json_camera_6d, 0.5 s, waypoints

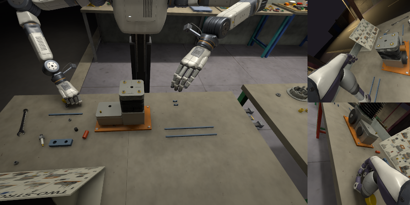R -439 2 842, 1 72 69, 77 44 -47, 1, tips 17 34 106, 18 57 108, 6 44 67, -10 40 60, -21 40 54. L 116 -84 578, -16 77 61, 63 -40 67, 96, tips 15 19 119, 21 -112 121, 4 -112 122, -12 -113 118, -28 -111 98. Base. Camera 626, 5 -69 -72
{"right": {"position": [-0.439, 0.002, 0.842], "rotation": [0.644, -0.533, 0.549, 0.765, 0.441, -0.469], "gripper": 0.001, "thumb": [0.017, 0.034, 0.106], "index": [0.018, 0.057, 0.108], "middle": [0.006, 0.044, 0.067], "ring": [-0.010, 0.040, 0.060], "little": [-0.021, 0.040, 0.054]}, "left": {"position": [0.116, -0.084, 0.578], "rotation": [-0.758, -0.496, 0.423, 0.631, -0.397, 0.666], "gripper": 0.096, "thumb": [0.015, 0.019, 0.119], "index": [0.021, -0.112, 0.121], "middle": [0.004, -0.112, 0.122], "ring": [-0.012, -0.113, 0.118], "little": [-0.028, -0.111, 0.098]}, "base": [0.000, 0.000, 0.000]}

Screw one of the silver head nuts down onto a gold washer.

{"right": {"position": [-0.435, -0.049, 0.788], "rotation": [0.570, -0.570, 0.592, 0.822, 0.394, -0.411], "gripper": 0.000, "thumb": [0.018, 0.040, 0.104], "index": [0.019, 0.050, 0.105], "middle": [0.006, 0.044, 0.064], "ring": [-0.010, 0.041, 0.057], "little": [-0.021, 0.041, 0.052]}, "left": {"position": [0.116, -0.084, 0.578], "rotation": [-0.758, -0.496, 0.423, 0.631, -0.398, 0.666], "gripper": 0.096, "thumb": [0.015, 0.019, 0.119], "index": [0.021, -0.112, 0.121], "middle": [0.004, -0.112, 0.122], "ring": [-0.012, -0.113, 0.118], "little": [-0.028, -0.110, 0.098]}, "base": [0.000, 0.000, 0.000]}
